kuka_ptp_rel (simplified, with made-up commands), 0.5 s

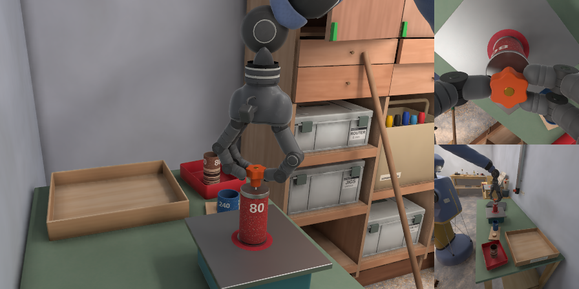R joints 147 12 -130 104 -52 48 -159, 697 0 1041, -1 0 -100, 92 -39 -1, 25, tips 0 -24 157, 15 25 160, -15 23 159. Torso joints 466. Camera 727 656 1338, 7 -94 -34, -100 -8 2

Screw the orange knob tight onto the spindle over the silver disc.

PTP_REL {A1 -0.15, A2 0.00, A3 0.06, A4 0.06, A5 0.01, A6 -0.16, A7 0.08}
GRIP(10.3)
SET_thumb({thumb_x 0.0, thumb_y 1.8, thumb_z -0.9})
SET_index({index_x 0.0, index_y -1.9, index_z -1.2})
SET_middle({middle_x 0.0, middle_y -1.9, middle_z -0.9})
